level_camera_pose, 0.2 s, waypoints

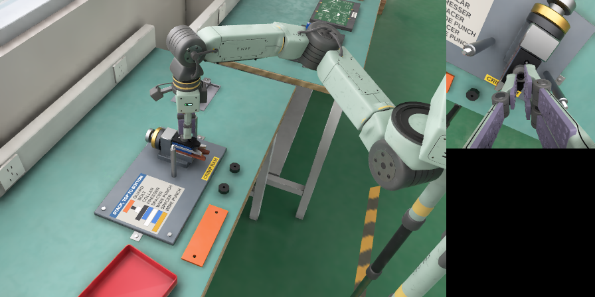R -50 685 735, 0 100 0, -17 0 99, 9. Base. Camera 806, 4 71 70, 100 -6 0
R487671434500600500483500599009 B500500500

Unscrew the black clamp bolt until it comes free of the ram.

R486671435500600500408500539007
